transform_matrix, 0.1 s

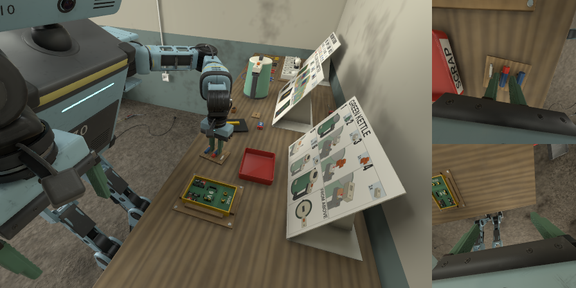R 381 -281 286, 1 1 -100, 0 -100 -1, 110. L 437 225 35, 0 -1 -100, -98 20 -1, 22. Base. Camera 611 -370 560, -22 75 -63, 95 31 4
right matrix: 1.000 0.000 0.008 0.381 0.000 -1.000 0.006 -0.281 0.008 -0.006 -1.000 0.286; gripper: 0.110
left matrix: -0.203 -0.979 0.005 0.437 -0.979 0.203 -0.006 0.225 0.005 -0.006 -1.000 0.035; gripper: 0.022
base: 0.000 0.000 0.000

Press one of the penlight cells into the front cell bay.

left matrix: -0.211 -0.977 0.005 0.437 -0.977 0.211 -0.006 0.225 0.005 -0.006 -1.000 0.027
